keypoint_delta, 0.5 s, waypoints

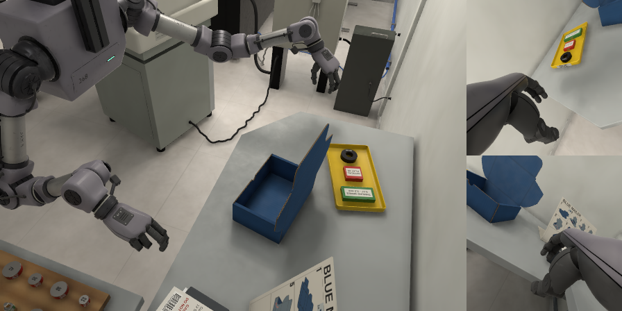R -200 812 487, 31 94 -13, 86 -33 -39, 54, tips 15 12 124, 24 81 125, 5 81 125, -11 40 66, -27 37 59. L 351 777 1147, 10 99 5, -68 3 73, 62, tips 16 -8 124, 24 -85 125, 5 -85 125, -11 -40 66, -27 -37 59. Base. Camera 1695, 1 71 70, 100 -1 0

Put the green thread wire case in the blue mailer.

R499501500505498498497501501t500500500i500500500m500500500r500500500l500500500 L500500500496500503502500497t500501500i500500500m500500500r500500500l500500501 B495537439
